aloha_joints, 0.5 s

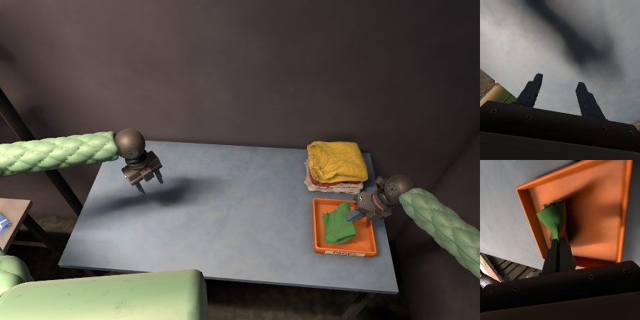R joints 75 64 -90 105 107 -66 20, 708 -320 90, -10 47 -88, 20 -86 -48, 3. L joints 90 73 -100 127 86 -77 -68, 592 346 163, 2 -9 -100, 84 -54 6, 59. Torso joints 681. Base. Camera 58 -144 1097, 60 20 -77, 30 -95 -1
[1.578, 1.269, -1.747, 2.223, 1.500, -1.347, -1.192, 0.53, 1.313, 1.120, -1.573, 1.827, 1.866, -1.151, 0.352, 0.02, 0.681, 0.000, 0.000, 0.000]

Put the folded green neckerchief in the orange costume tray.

[1.578, 1.269, -1.747, 2.223, 1.500, -1.347, -1.192, 0.53, 1.308, 1.121, -1.578, 1.821, 1.842, -1.149, 0.349, 0.05, 0.681, 0.000, 0.000, 0.000]
